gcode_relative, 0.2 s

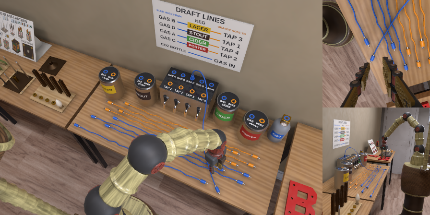R 463 -296 980, -5 -13 -99, 93 -37 0, 32. Base. Camera -8 -294 2242, 46 26 -85, 41 -91 -6

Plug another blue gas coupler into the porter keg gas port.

G91 G1 X-25.4 Y-33.2 Z-40.7 A-0.4 B-0.1 C-14.2 S31.5
